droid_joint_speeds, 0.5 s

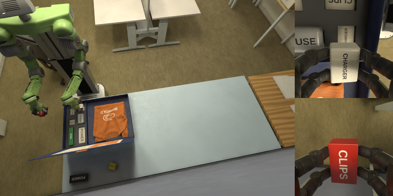R joints -6 -29 52 92 110 146 33, 400 -213 128, 5 -19 -98, 0 98 -19, 35, tips 18 -25 146, 18 26 146, -18 26 146, -18 -25 146. L joints -16 -33 78 55 56 -139 70, 390 101 111, -15 1 -99, -99 -1 15, 37, tips 18 27 146, 18 -26 146, -18 -26 146, -18 27 146. Torso joints 747. Base. Camera 1019 576 1459, -41 9 -91, 17 98 2

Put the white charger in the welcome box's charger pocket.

[0.00, 0.00, 0.00, 0.00, 0.00, 0.00, 0.00, 0.84, 0.000, 0.000, 0.000, 0.000, 0.000, 0.000, 0.000, 0.000, 0.000, 0.000, 0.000, 0.000, -0.08, 0.06, -0.07, -0.10, 0.00, 0.06, 0.04, 0.82, 0.000, 0.000, 0.000, 0.000, 0.000, 0.000, 0.000, 0.000, 0.000, 0.000, 0.000, 0.000, 0.000, 0.000, 0.000, 0.000]
